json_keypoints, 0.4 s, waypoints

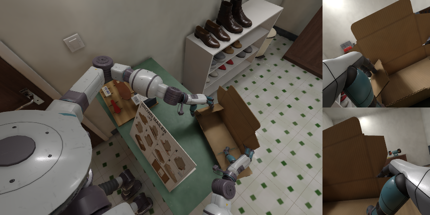R 745 -243 833, 62 58 -53, 78 -46 42, 69, tips 24 15 150, 30 105 155, 6 104 154. L 746 35 893, 23 -25 -94, -90 32 -30, 101, tips 21 5 153, 29 -117 154, 6 -115 154. Base. Camera 308 -216 1735, 26 44 -86, 79 -61 -7
{"right": {"points": [670.0, -312.4, 896.9, 710.1, -222.9, 814.7, 779.5, -263.8, 851.9], "thumb": [23.7, 15.1, 149.7], "index": [29.8, 104.8, 154.5], "middle": [5.7, 103.6, 154.4]}, "left": {"points": [718.7, 64.2, 1006.1, 692.0, 53.8, 874.8, 800.7, 15.3, 911.5], "thumb": [21.5, 5.4, 153.0], "index": [29.3, -116.5, 154.2], "middle": [5.9, -115.5, 154.5]}, "base": [0.0, 0.0, 0.000]}

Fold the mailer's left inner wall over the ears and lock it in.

{"right": {"points": [669.5, -308.9, 884.7, 707.6, -221.6, 796.6, 784.0, -265.0, 842.2], "thumb": [-4.4, 4.0, 144.6], "index": [31.7, 102.2, 154.5], "middle": [5.8, 103.7, 154.8]}, "left": {"points": [731.6, 44.5, 991.6, 709.3, 48.5, 863.6, 800.0, 13.7, 885.5], "thumb": [21.6, -11.9, 154.9], "index": [29.4, -104.3, 155.0], "middle": [5.9, -109.4, 154.5]}, "base": [0.1, 0.1, 0.000]}
